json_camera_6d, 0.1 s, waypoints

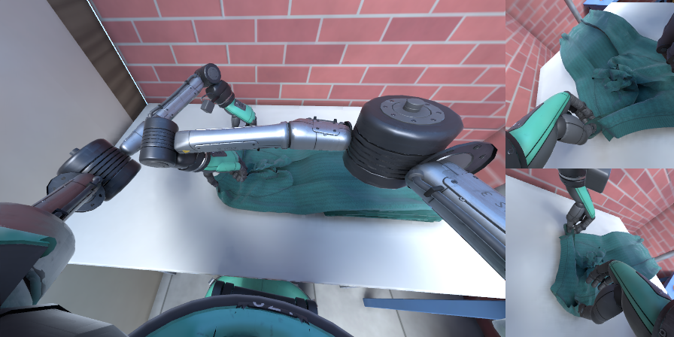R -79 25 467, -2 63 78, 78 -47 41, 41, tips 14 19 125, 21 75 126, 4 75 125, -13 76 122, -28 78 109. L -33 -112 605, -6 60 79, -100 -8 -2, 0, tips 15 -42 123, 21 -57 126, 4 -55 124, -13 -50 122, -27 -52 109. Base. Head 10 45. Camera 1274, -2 -60 -80
{"right": {"position": [-0.079, 0.025, 0.467], "rotation": [-0.627, -0.614, 0.479, 0.779, -0.474, 0.410], "gripper": 0.041, "thumb": [0.014, 0.019, 0.125], "index": [0.021, 0.075, 0.126], "middle": [0.004, 0.075, 0.125], "ring": [-0.013, 0.076, 0.122], "little": [-0.028, 0.078, 0.109]}, "left": {"position": [-0.033, -0.112, 0.605], "rotation": [-0.052, 0.792, -0.608, -0.997, -0.080, -0.019], "gripper": 0.000, "thumb": [0.015, -0.042, 0.123], "index": [0.021, -0.057, 0.126], "middle": [0.004, -0.055, 0.124], "ring": [-0.013, -0.050, 0.122], "little": [-0.027, -0.052, 0.109]}, "base": [0.000, 0.000, 0.000], "head": [0.175, 0.784]}

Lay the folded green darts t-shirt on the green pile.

{"right": {"position": [-0.080, 0.027, 0.467], "rotation": [-0.626, -0.615, 0.479, 0.779, -0.474, 0.410], "gripper": 0.044, "thumb": [0.015, 0.017, 0.125], "index": [0.021, 0.077, 0.126], "middle": [0.004, 0.077, 0.125], "ring": [-0.013, 0.078, 0.122], "little": [-0.027, 0.080, 0.109]}, "left": {"position": [-0.033, -0.112, 0.605], "rotation": [-0.052, 0.792, -0.608, -0.997, -0.081, -0.020], "gripper": 0.000, "thumb": [0.021, -0.081, 0.099], "index": [0.020, -0.031, 0.113], "middle": [0.005, -0.044, 0.119], "ring": [-0.013, -0.051, 0.122], "little": [-0.027, -0.053, 0.109]}, "base": [0.000, 0.001, 0.001], "head": [0.180, 0.785]}
